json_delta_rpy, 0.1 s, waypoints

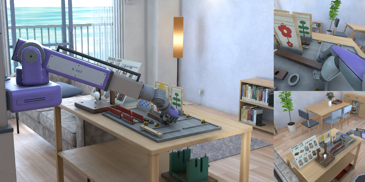R 715 -86 808, 6 52 -85, 99 -12 0, 30, tips 15 25 122, 23 70 123, 7 70 123, -8 32 79, -18 32 71. Base. Camera -514 -1709 1399, 53 82 -21, 84 -54 -1

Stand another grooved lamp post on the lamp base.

{"arm": {"position": {"x": -0.2, "y": 1.0, "z": -1.1}, "rotation": {"roll": -0.3, "pitch": -0.5, "yaw": -0.1}, "grip": 0.23, "thumb": {"thumb_x": 0.0, "thumb_y": 5.0, "thumb_z": 0.0}, "index": {"index_x": 0.0, "index_y": -3.0, "index_z": 0.0}, "middle": {"middle_x": -0.9, "middle_y": -4.8, "middle_z": 0.0}, "ring": {"ring_x": -0.2, "ring_y": -0.1, "ring_z": -1.1}, "little": {"little_x": 0.0, "little_y": 0.6, "little_z": -0.4}}, "base": {"forward": 0.3, "left": -0.1, "turn_left": 0.0}}
